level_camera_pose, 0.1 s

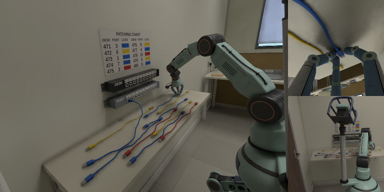R 270 393 1152, 27 91 32, 11 -36 93, 16, tips 0 -8 147, 27 15 146, -7 4 147. Base. Camera 413, -2 33 94, 100 6 0
R568598538527591532511464593016t500500500i500500500m500500500 B500500500

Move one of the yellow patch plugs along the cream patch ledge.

R568596538527591532511464593014t500500499m501500500
